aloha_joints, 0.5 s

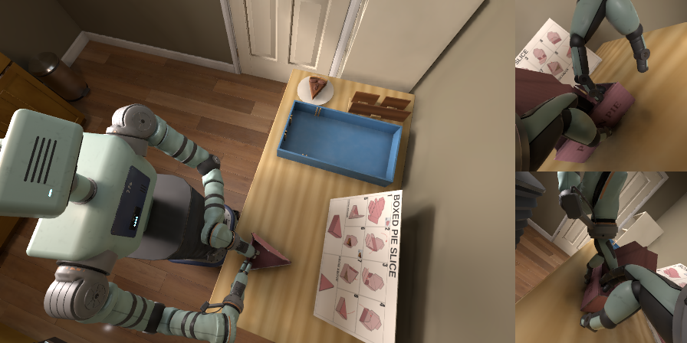R joints 15 19 4 112 105 -113 -7, 399 -168 53, 0 27 -96, 34 91 25, 55, tips 13 7 105, 18 79 105, 3 71 105. L joints 39 3 -55 99 31 -106 87, 411 -95 16, 7 -2 -100, -96 26 -7, 2, tips 13 -33 103, 17 -49 104, 4 -48 103. Torso joints 288. Base. Camera 505 -106 971, -10 33 -94, 99 11 -6
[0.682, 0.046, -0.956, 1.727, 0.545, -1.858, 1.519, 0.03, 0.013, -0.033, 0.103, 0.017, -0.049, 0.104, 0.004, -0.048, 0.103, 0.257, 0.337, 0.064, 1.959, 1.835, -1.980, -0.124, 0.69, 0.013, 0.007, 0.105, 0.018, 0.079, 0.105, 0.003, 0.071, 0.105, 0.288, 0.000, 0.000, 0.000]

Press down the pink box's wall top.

[0.684, 0.045, -0.956, 1.722, 0.545, -1.856, 1.518, 0.05, 0.013, -0.032, 0.103, 0.017, -0.050, 0.104, 0.004, -0.049, 0.103, 0.259, 0.336, 0.050, 1.950, 1.811, -1.989, -0.121, 0.49, 0.013, 0.007, 0.105, 0.018, 0.059, 0.105, 0.003, 0.071, 0.105, 0.287, 0.000, 0.000, 0.000]
